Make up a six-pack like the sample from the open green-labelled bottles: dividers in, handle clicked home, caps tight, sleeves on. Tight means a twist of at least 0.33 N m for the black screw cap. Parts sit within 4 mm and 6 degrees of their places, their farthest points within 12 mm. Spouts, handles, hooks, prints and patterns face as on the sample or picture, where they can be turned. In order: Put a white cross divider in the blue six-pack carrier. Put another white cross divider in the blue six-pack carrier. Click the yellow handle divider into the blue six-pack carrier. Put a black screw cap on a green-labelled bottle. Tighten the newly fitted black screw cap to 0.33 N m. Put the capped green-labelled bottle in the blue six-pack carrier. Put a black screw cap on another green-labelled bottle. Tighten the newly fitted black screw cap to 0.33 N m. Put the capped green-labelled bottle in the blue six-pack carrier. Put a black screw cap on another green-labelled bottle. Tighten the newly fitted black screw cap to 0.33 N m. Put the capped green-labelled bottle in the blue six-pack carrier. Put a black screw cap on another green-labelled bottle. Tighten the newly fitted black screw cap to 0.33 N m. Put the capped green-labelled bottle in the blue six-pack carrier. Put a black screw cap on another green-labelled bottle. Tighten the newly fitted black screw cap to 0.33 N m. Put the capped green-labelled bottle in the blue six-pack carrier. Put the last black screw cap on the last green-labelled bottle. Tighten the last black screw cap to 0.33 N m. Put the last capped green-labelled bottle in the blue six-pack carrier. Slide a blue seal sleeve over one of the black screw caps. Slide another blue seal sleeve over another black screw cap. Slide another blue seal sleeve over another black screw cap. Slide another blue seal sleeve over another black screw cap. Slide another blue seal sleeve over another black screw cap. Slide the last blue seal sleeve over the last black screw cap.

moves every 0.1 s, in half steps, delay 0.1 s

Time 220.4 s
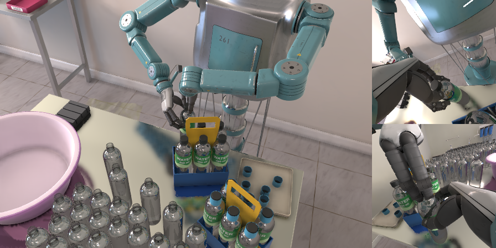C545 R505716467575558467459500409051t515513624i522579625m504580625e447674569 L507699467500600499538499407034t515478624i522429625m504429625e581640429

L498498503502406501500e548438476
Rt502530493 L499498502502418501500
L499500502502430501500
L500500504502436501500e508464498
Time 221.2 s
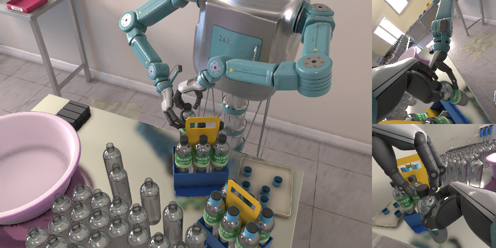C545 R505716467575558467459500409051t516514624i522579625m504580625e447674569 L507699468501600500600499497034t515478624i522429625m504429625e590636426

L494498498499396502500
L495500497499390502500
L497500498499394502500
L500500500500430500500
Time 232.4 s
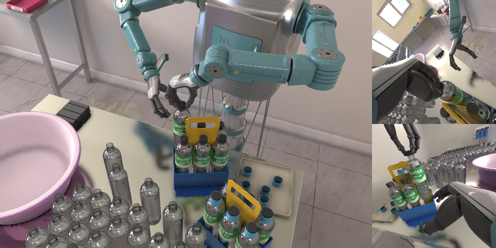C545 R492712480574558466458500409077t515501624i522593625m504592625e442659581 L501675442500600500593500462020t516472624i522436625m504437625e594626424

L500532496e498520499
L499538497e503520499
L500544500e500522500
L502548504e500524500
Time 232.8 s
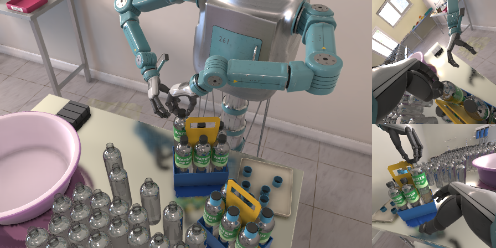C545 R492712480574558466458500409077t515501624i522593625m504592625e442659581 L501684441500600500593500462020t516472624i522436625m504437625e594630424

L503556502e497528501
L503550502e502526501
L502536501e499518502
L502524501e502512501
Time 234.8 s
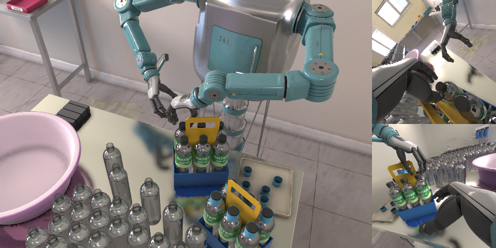C545 R492712480574558466458500409077t515501624i522593625m504592625e442659582 L503691442500600500593500464039t515480625i521426625m504426626e595633424

L543420504500480500500e550442492
L553428491500476500500e561448494
L560448465500474500500e569464496
L565472442503474499500e577484499
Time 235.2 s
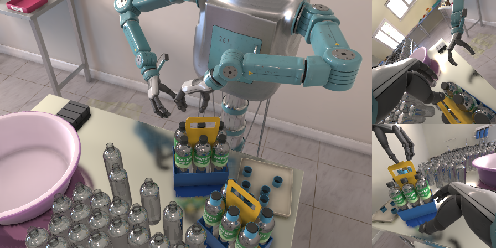C545 R492712480574558466458500409077t515501624i522593625m504592625e442659582 L514676439500600499598500480041t515481625i521425625m504425626e608623423

L570494428503476499500e577498502
L569514425500480500500e571508505
L566540433498484499500
L560560443500488500500
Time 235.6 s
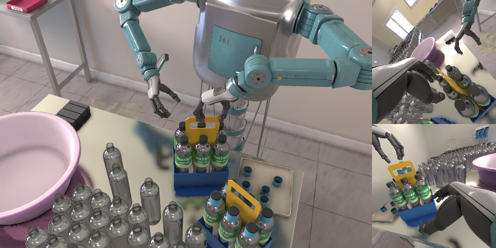C545 R492712480574558466458500409077t515501624i522593625m504592625e442659582 L528678425500600500600500495041t515481625i521425625m504425626e624625424

L554578456500492500500
L551586464500494500500
L548590469498496499500
L548590469498496499500e525530509
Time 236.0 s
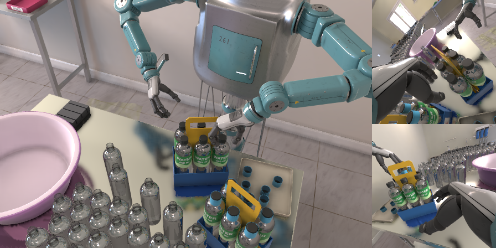C545 R492712480574558466458500409077t515501624i522593625m504592625e442659582 L539696416500600500600500500041t515481625i521425625m504425626e633634425

L548588469500496500500
L549588467500496500500
L549590467500496500500
L548586469500496500500
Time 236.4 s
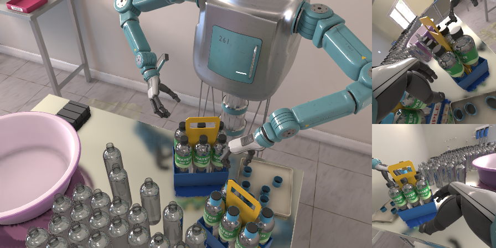C545 R492712480574558466458500409077t515501624i522593625m504592625e442659581 L550715410500600500600500503041t515481625i521425625m504425626e637641428

L544580471500496500500
L537568476498496499500
L525546483
L514526490
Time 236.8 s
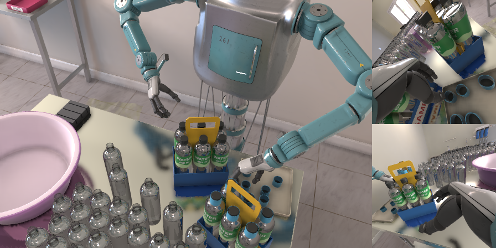C545 R492712480574558466458500409077t515501624i522593625m504592625e442659581 L557729405500600500600500505041t515481625i521425625m504425626e639647430

L505510496
hold
hold
L500500500
hold
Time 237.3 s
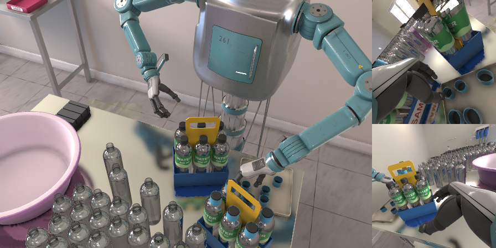C545 R492712480574558466458500409077t515501624i522593625m504592625e442659581 L558731404500600500600500505041t515481625i521425625m504425626e639648430

hold
L500508500
L502518501
L503530499502500501500
L504538498e488516500
L503538499
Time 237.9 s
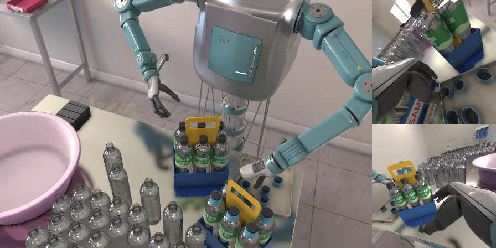C545 R492712480574558466458500409077t515501624i522593625m504592625e442659581 L559735404500600500600500505041t515481625i521425625m504425626e637651430

L501532498
L500530500
L500530500t500496500i500503500m500503500
L502526501t500494500i500505500m500506500
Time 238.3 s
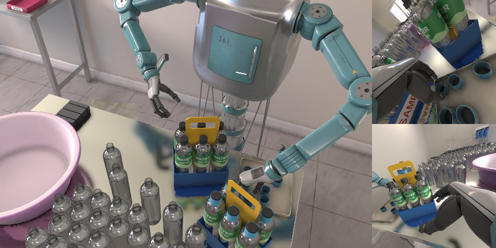C545 R492712480574558466458500409077t515501624i522593625m504592625e442659582 L559742404500600500600500505041t515481625i521425625m504425626e635655430

L500520500t500494500i500505500
L500512500t500495500i500505500m500506500
Lt500495500i500505500m500506500
Lt500500499i500505500m500501500
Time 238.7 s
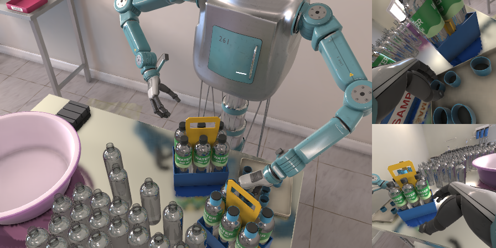C545 R492712480574558466458500409077t515501624i522593625m504592625e442659582 L559746404500600500600500505029t515475625i521431626m504431626e634657431

Lt500497499i500501500m500502499
Lt500492498i500502499m500503498
Lt500493499m500502499
hold
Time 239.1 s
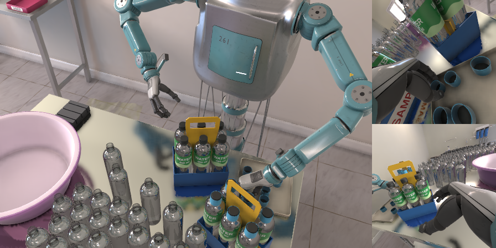C545 R492712480574558466458500409077t515501624i522593625m504592625e442659582 L559746404500600500600500505027t515475624i521433625m504432625e634657431

hold
L500488500
L500472500
L496446502500496500500
L493424507500492500500
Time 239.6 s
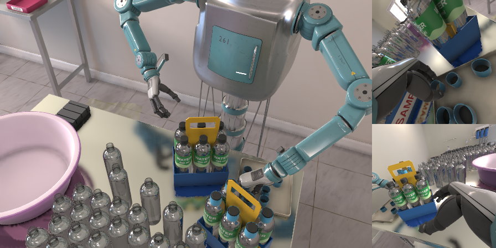C545 R492712480574558466458500409077t515501624i522593625m504592625e442659582 L559740404500600500600500506027t515475624i521433625m504432625e636653430

L488406511500486500500e526434493
L484400518500482500500t500494499i500503499m500503499
L478398524502478501500
L475400529503478499500
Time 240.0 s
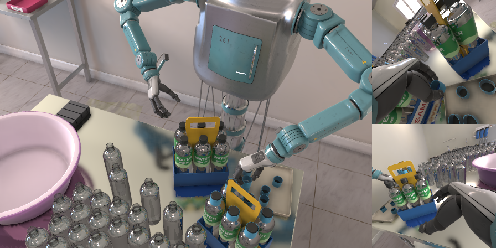C545 R492712480574558466458500409077t515501624i522593625m504592625e442659582 L556720408500600500598500518027t515475624i521433625m504432625e642641429

L471402531503480499500
L466406535500484500500
L459408538500486500500e487468491
L455412540502486501500e473466487
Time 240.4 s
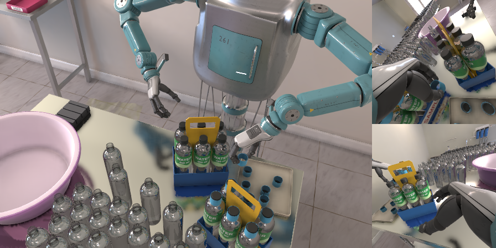C545 R492712480574558466458500409077t515501624i522593625m504592625e442659581 L548699415500600500595500531027t515475624i521433625m504432625e642634429

L454422542502486501500
L453434544500484500500
L454460546500482500500
L455488545502480501500
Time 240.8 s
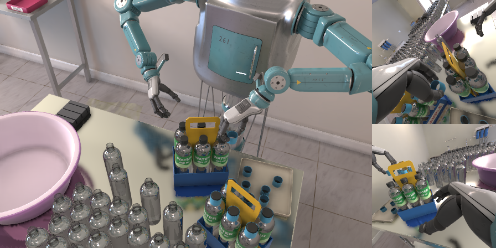C545 R492712480574558466458500409077t515501624i522593625m504592625e442659582 L539686424500600500591500542027t515475624i521433625m504432625e633629426

L469510530502486501500
L487520513
L500518504501498498500
hold
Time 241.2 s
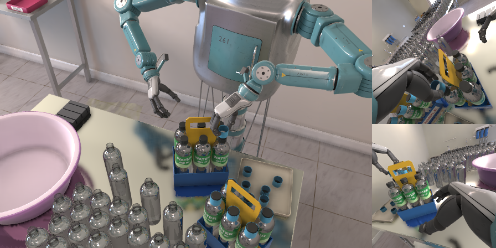C545 R492712480574558466458500409077t515501624i522593625m504592625e442659581 L535688428500600500588500548027t515475624i521433625m504432625e628631424

hold
hold
hold
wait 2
L500502500
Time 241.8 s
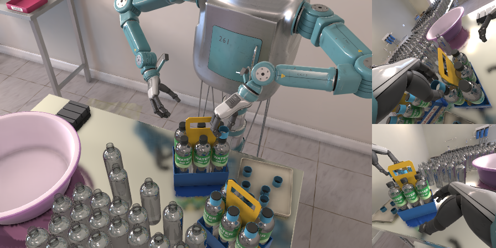C545 R492712480574558466458500409077t515501624i522593625m504592625e442659582 L535688428500600500588500548027t515475624i521433625m504432625e628631424

L500506500
L500512500
L499512502
L499512502
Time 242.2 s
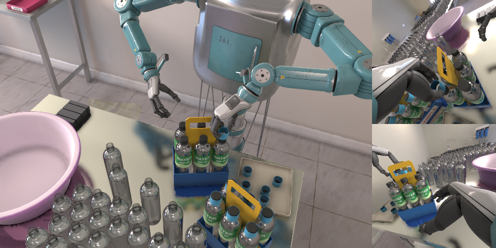C545 R492712480574558466458500409077t515501624i522593625m504592625e442659582 L535690428500600501588500548027t515475624i521433625m504432625e628632424

L500512500
L500510500
hold
hold
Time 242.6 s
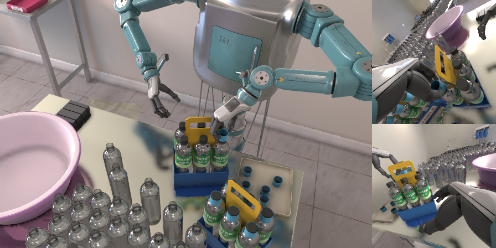C545 R492712480574558466458500409077t515501624i522593625m504592625e442659582 L535692429500600501588500548027t515475624i521433625m504432625e627633424

hold
L500506500
L500512500
L500520500
L500522500
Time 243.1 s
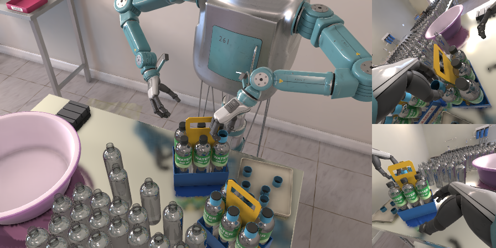C545 R492712480574558466458500409077t515501624i522593625m504592625e442659582 L535694429500600501588500548027t515475624i521433625m504432625e627635424

L500520500e496502500
L500516500t500495499i500502500
L500508500t500498500i500501500m500501500
L500504500t500501500i500499500m500499500
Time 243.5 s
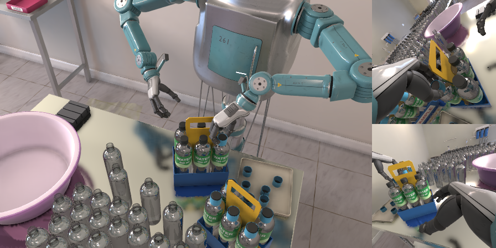C545 R492712480574558466458500409077t515501624i522593625m504592625e442659582 L535698428500600500588500548028t515475625i521433625m504432625e627635424

Lt500501500i500499500m500498500
Lt500502500i500498500m500498500
Lt500502500i500497500m500497500
Lt500504500i500496500m500496500
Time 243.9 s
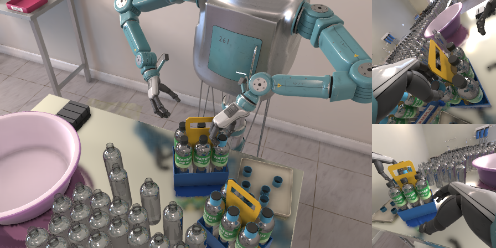C545 R492712480574558466458500409077t515501624i522593625m504592625e442659582 L535698428500600500588500548032t515477625i521430625m504429626e627635424

hold
Li500498500
L500498500
L500490500i500499500
L501478498t500501500i500498500m500499500
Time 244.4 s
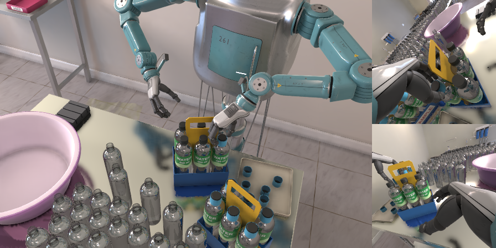C545 R492712480574558466458500409077t515501624i522593625m504592625e442659582 L535698429500600501588500548038t515480625i521427625m504426626e627635424

L511466490499498502500
L523462482499494502500
L540478471500490500500
L551502464501488498500
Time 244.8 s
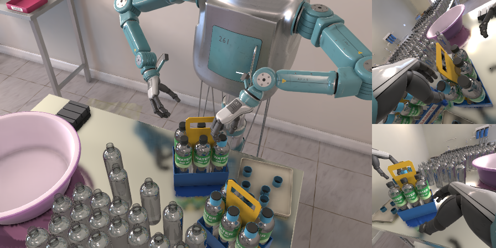C545 R492712480574558466458500409077t515501624i522593625m504592625e442659582 L538691426499600500587501550040t515481625i521425625m504425626e633632425

L556536464500488500500
L553564470500490500500
L546582477500492500500
L537590483500492500500e519532512
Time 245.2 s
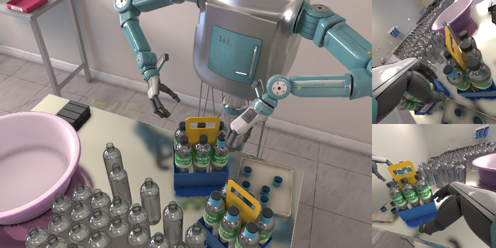C545 R492712480574558466458500409077t515501624i522593625m504592625e442659582 L549700419499600500582500557041t515481625i521425625m504425626e642637429

L534596488500494500500e511530509
L531594489498494499500
L527588491498494499500
L521576492500496500500
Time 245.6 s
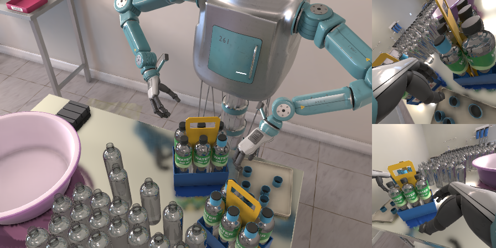C545 R492712480574558466458500409077t515501624i522593625m504592625e442659582 L556720416500600500579500561041t515481625i521425625m504425626e643645431

L516554494
L510534495500498500500
L506516499
hold
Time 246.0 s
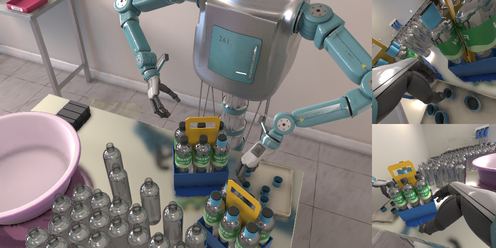C545 R492712480574558466458500409077t515501624i522593625m504592625e442659582 L559730415500600500578500562041t515481625i521425625m504425626e644648432

hold
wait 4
L498498499
hold
L498500499
